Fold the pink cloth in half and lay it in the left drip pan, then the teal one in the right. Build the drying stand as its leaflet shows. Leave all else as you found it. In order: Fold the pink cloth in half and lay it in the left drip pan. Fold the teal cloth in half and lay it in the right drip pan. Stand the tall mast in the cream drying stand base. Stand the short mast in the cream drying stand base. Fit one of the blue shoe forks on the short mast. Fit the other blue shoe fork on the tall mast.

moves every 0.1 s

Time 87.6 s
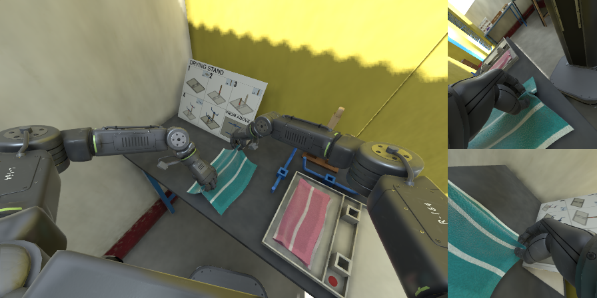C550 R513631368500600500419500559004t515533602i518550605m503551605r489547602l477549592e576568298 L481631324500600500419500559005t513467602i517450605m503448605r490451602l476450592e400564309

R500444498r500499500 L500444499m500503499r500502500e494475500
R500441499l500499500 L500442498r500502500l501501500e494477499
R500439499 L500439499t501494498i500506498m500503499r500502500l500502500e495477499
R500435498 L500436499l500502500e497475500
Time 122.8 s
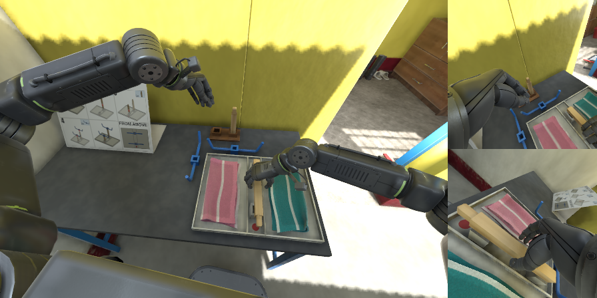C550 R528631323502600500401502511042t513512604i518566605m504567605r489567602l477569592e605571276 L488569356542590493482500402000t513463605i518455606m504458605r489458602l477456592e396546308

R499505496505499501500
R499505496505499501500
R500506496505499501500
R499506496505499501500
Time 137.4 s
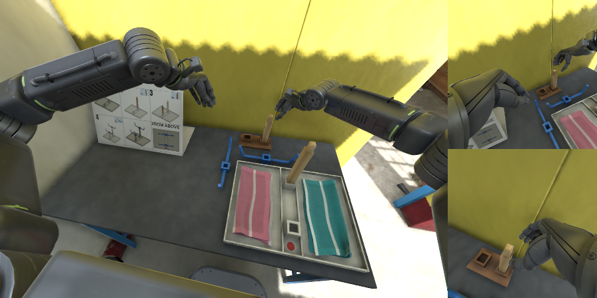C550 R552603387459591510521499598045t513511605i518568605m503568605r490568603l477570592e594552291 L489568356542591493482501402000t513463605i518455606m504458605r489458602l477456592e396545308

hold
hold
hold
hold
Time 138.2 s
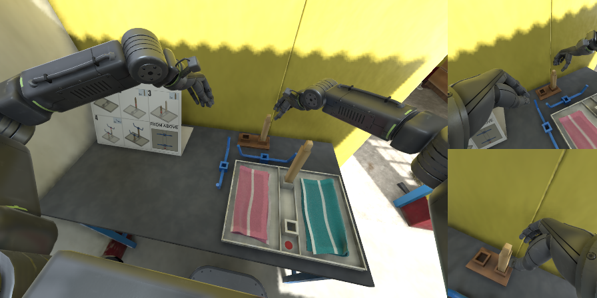C550 R550603388459591510521499598045t513511605i518568605m503568605r490568603l477570592e593552292 L488569356542590493482500402000t513463605i518455606m504458605r489458602l477456592e396546308

hold
hold
hold
hold
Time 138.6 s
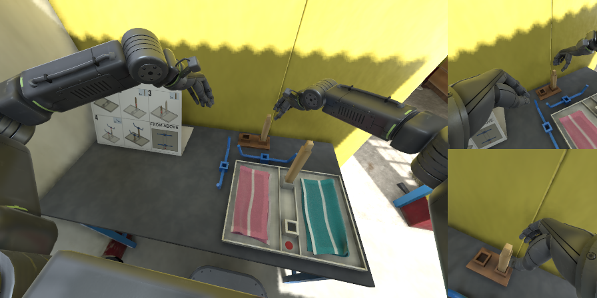C550 R550603388459591510521499598045t513511605i518568605m503568605r490568603l477570592e593552291 L488569356542590493482500402000t513463605i518455606m504458605r489458602l477456592e396546308

R496510499500501500500
R491522501t500503500i500497500m500497500r500497499l500497500
R486532502499501500500t500506500i500495500m500495500r500495499l500495500
R484535502i500495500m500495500r500495500l500495500
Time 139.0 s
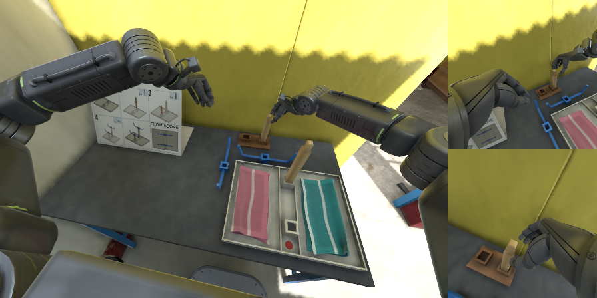C550 R548610389459591509522500598038t513514605i518564606m503565605r490565602l477566592e591555293 L488569356542590493482500402000t513463605i518455606m504458605r489458602l477456592e396546308

R486531501t500505500i500495500m500495500r500495500l500495500
R489524500t500504500i500494500m500495500r500495500l500495500
R493514499t499504500i500494500m500495500r500495500l500495500
Rt499505500i500494500m500495500r500495500l500495500
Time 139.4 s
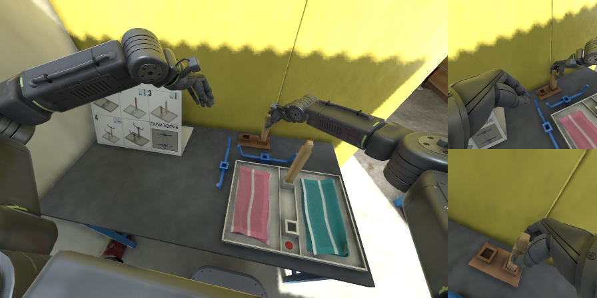C550 R544617389459591509522500598026t513519605i518557606m503559605r490559602l477560592e587560294 L488569356542590493482500402000t513463605i518455606m504458605r489458602l477456592e396546308

Rt500505500i500494500m500495500r500495500l500495500
Rt500505500i500494500m500494500r500495500l500495500
R500500499t500501500i500498500m500499500r500495500l500494500
Rt501509498i499496499m500499499r500495500l500495500
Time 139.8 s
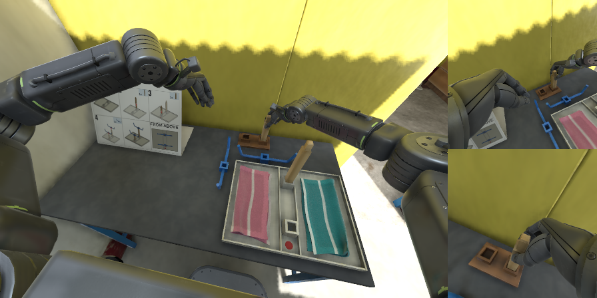C550 R544617389459591509522500597022t512520605i518554606m503555606r490552602l477553592e587560295 L488569356542590493482500402000t513463605i518455606m504458605r489458602l477456592e396546308

Rt502517495i499493497m500497498
Rt502521493i499489496m500495498
hold
R500498498i500487496m501493498r500498500l500498500
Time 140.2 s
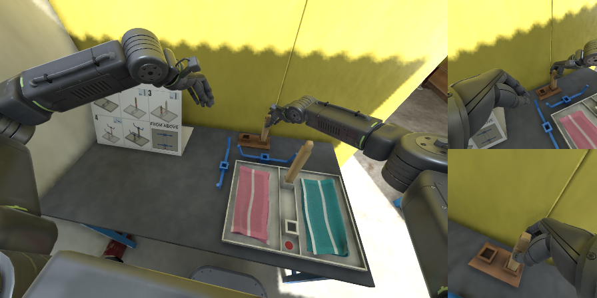C550 R544617389459591509522500597019t513524604i517555606m503556605r490550602l477551592e586560295 L488569356542590493482500402000t513463605i518455606m504458605r489458602l477456592e396546308

R500492498
R501484498t501519494
R501477498e502486501
R500473498
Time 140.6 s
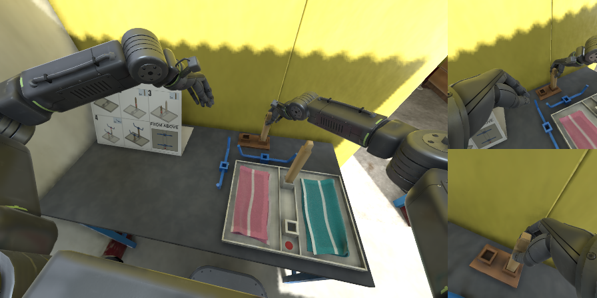C550 R544613389459591509522500597019t512524604i518555606m504556606r490548602l477549592e587558294 L488569356542590493482500402000t513463605i518455606m504458605r489458602l477456592e396546307

R500472498
R500473498
R500480499
hold
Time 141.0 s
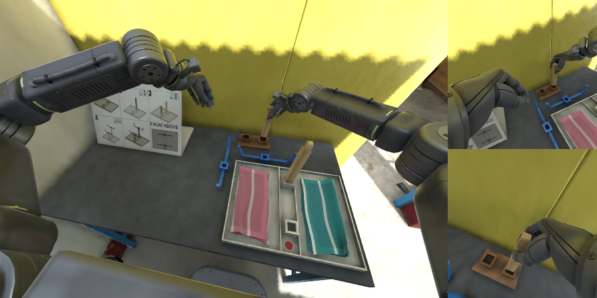C550 R544606389459591509522500597019t512524604i518555606m504556606r490548602l477549592e588554294 L488569356542590493482500402000t513463605i518455606m504458605r489458602l477456592e396546308

hold
hold
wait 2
R500497497
R498488495500496500500
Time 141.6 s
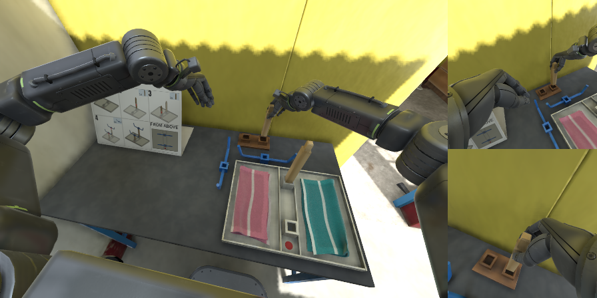C550 R544605389459591509522500597019t512524604i518555606m504556606r490548602l477549592e588553294 L488569356542590493482500402000t513463605i518455606m504458605r489458602l477456592e396546308

R493477491500491500500
R484469483500485500500
R475467473500481500500
R467470463500478500500
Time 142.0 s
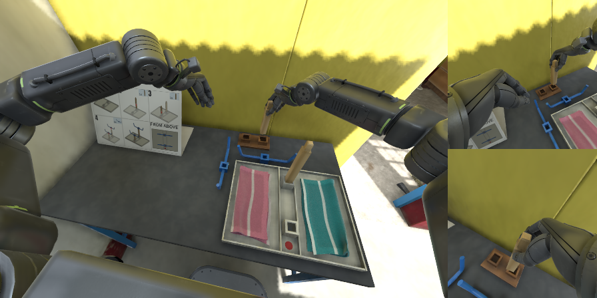C550 R540598385459591504510500600019t512524604i518555606m504556606r490548602l477549592e591551293 L488569356542590493482500402000t513463605i518455606m504458605r489458602l477456592e396546307

R462475454500477500500e512491492
R460482447500476500500e513492491
R461487443500475500500e513496491
R465493439499474500500e513499490
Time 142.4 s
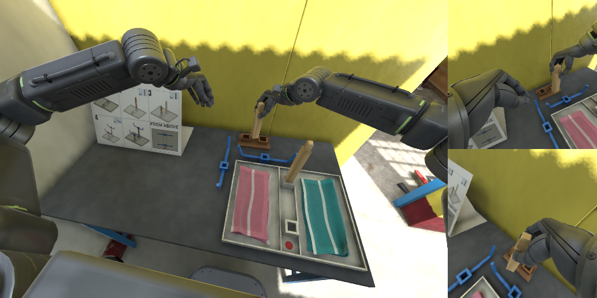C550 R528591370459591494485500599019t512524604i518555606m504556606r490548602l477549592e595547290 L488569356542590493482500402000t513463605i518455606m504458605r489458602l477456592e396546308

R469496437499474500500t503519494i499487496m500492497e514501489
R475498434499474501500e516504487
R481499432499474501500e518506485
R490500430499474500500e521506481 Le501500501
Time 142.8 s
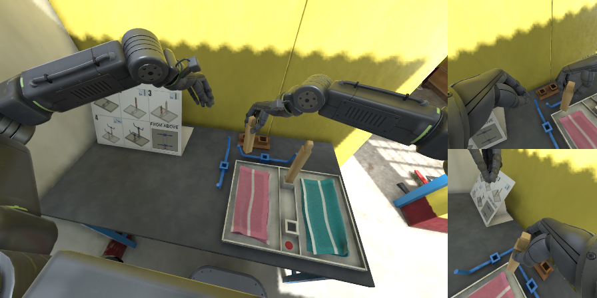C550 R519590351462591483458500591019t513523604i518555606m504555606r490548602l477549592e601548285 L488569356542590493482500402000t513463605i518455606m504458605r489458602l477456592e396546308

R498500430499474500500e523507479
R507500430499475500500e526507474
R515500432499475500500e527507470
R524500434500474500500
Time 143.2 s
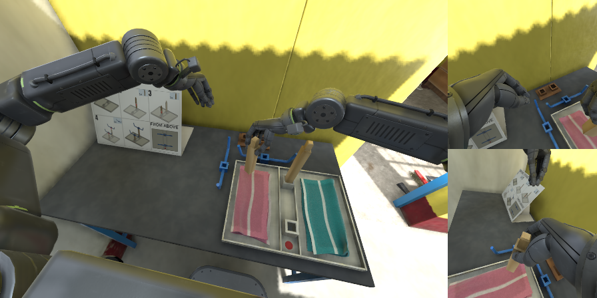C550 R520590329469591473435500576019t513523605i518555606m504555606r490548602l477549592e608549278 L488569356542590493482500402000t513463605i518455606m504458605r489458602l477456592e396546308

R531500437500474500500
R537502440499474500500
R541505443499474500500
R544509447499474499500
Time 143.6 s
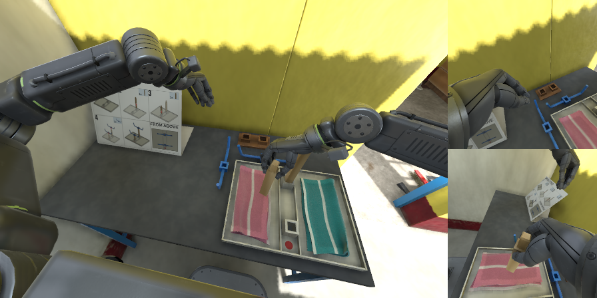C550 R530591310478591466417500556019t513523605i518555606m504555605r490548602l477549592e617552265 L488568356542590493482500402000t513463605i518455606m504458605r489458602l477456592e396546308

R546513451499474499500
R545519456499475500500
R541525463499477500500
R531529473499480500500e506505482
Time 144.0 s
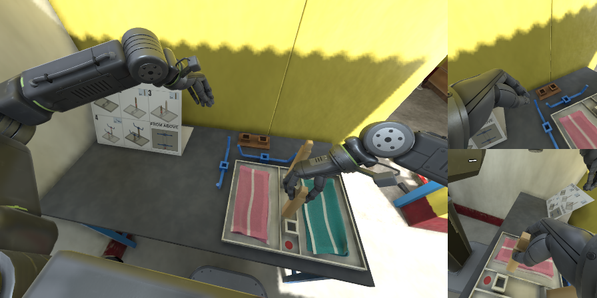C550 R544596296487592462405500532019t513523605i518555606m504555605r490548602l477549592e622555252 L488568356542590493482500402000t513463605i518455606m504458605r489458602l477456592e396546308

R521530482499484499500t501519494e502505493
R511522490500489499500
hold
R502505497
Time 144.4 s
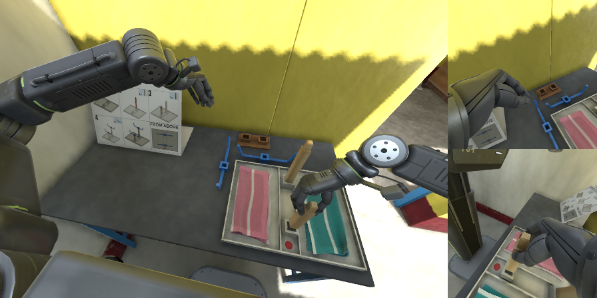C550 R549604291493591460402501518019t513523605i518555606m504555606r490548602l477549592e622556250 L488569357542590493482500402000t513463605i518455606m504458605r489458602l477456592e396546308

hold
hold
hold
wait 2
R500504500499502501500
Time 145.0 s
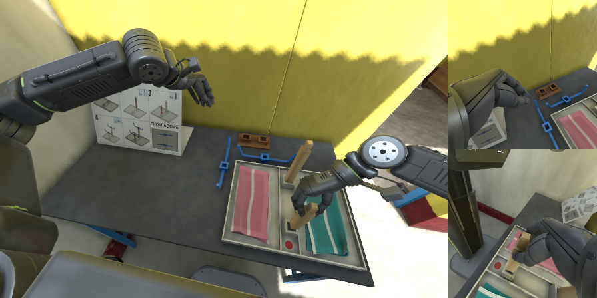C550 R550604291494592460402501518019t513523605i518555606m504555606r490548602l477549592e622557250 L488569356542590493482500402000t513463605i518455606m504458605r489458602l477456592e396546308

R500509500499504501500
R501512500
R501513499
R500512499
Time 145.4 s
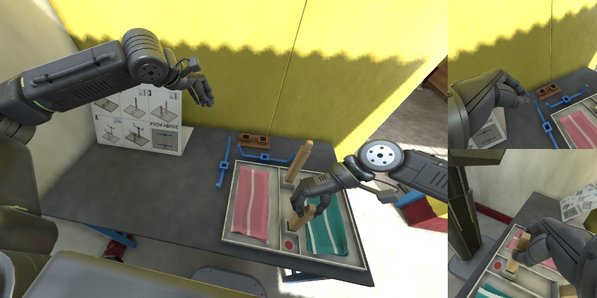C550 R550608292492591459402500521019t513523605i518555606m504555606r490548602l477549592e622558250 L488569356542590493482500402000t513463605i518455606m504458605r489458602l477456592e396546308

R500513499
R499518499
R499525499
R500526499
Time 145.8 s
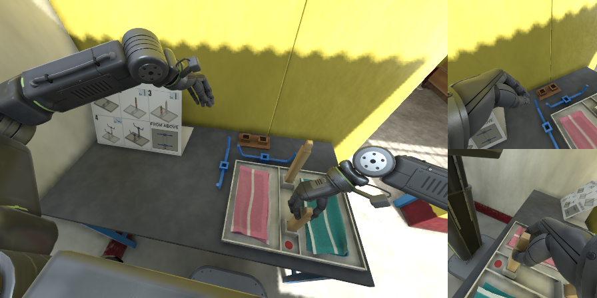C550 R550613292492591459402500521019t513523605i518555606m504555605r490548602l477549592e622560250 L488569356542590493482500402000t513463605i518455606m504458605r489458602l477456592e396546308

R500523499
R500515499t500519494
hold
hold
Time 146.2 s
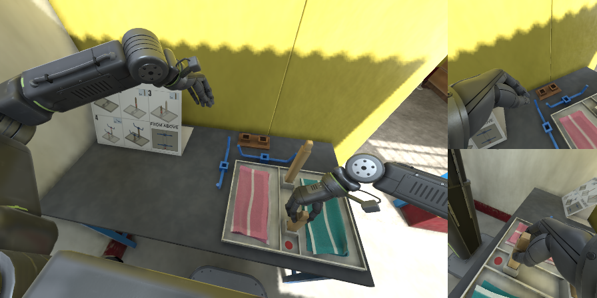C550 R550619292492591459402500521019t513523604i518554606m504555605r490548602l477549592e622562251 L488569356542590493482500402000t513463605i518455606m504458605r489458602l477456592e396546308

hold
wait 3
R500501498t500511497i500492498m500496499
R500500499t500502500i500499500m500499500
Rt500499500i500501500m500501500r500501500l500501500
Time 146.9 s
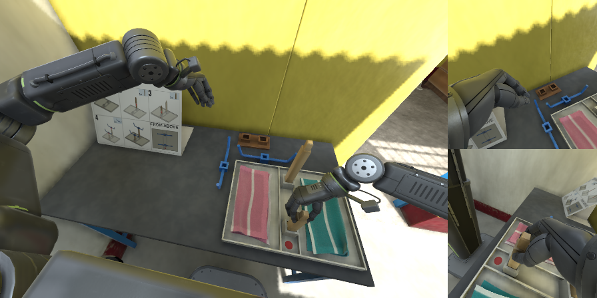C550 R550619292492591460402500521020t513522605i518555606m504555605r490548602l477549592e622562251 L488569357542590493482500402000t513463605i518455606m504458605r489458602l477456592e396546308

Rt500499500i500502500m500502500r500502500l500502500
Rt500499500i500502500m500502500r500503500l500503500
R500497499t500498500i500502500m500503500r500503500l500503500
R500486504t500494500i500507500m500507500r500511500l500508500
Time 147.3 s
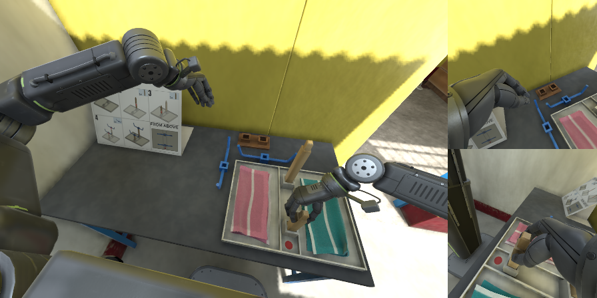C550 R550619292492591459402500521026t513520605i518558606m504559606r490552602l477553592e622562251 L488569356542590493482500402000t513463605i518455606m504458605r489458602l477456592e396546308

R501475509t500489500i499511500m500511500r500516500l500515500
R502464515t500491500m500508500
R502460516t500501499i500499499m500498499r500503500l500504500
R493464513501500500500t500499499i500501499m500500499r500503500l500505500
